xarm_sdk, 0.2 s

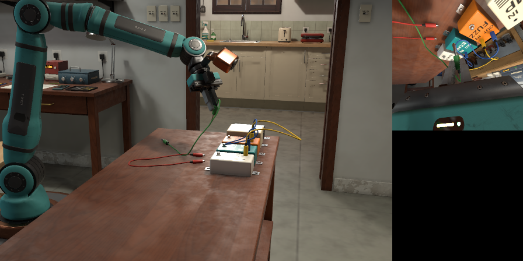R 698 345 166, 58 -24 -78, 38 93 -1, 13. Camera 1442 -791 452, -56 78 -26, 81 59 0
arm.set_servo_cartesian([698.0, 344.8, 165.8, -179.6, 38.6, 158.1])
arm.set_gripper_position(97)

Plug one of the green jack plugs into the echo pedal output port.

arm.set_servo_cartesian([740.7, 349.3, 164.7, -179.8, 48.5, 165.0])
arm.set_gripper_position(0)
